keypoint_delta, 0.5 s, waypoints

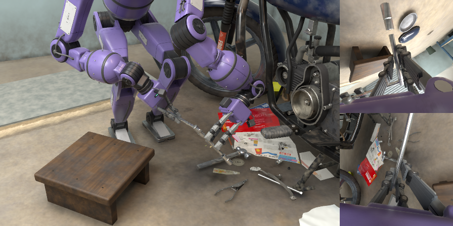R 22 706 1274, 64 76 10, -66 61 -45, 9. L 155 719 1122, -62 59 -52, 38 -35 -85, 15. Camera 998, 0 48 88, 100 0 0

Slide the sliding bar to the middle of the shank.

R519490460494505495506493503 L500499501494505513506494487
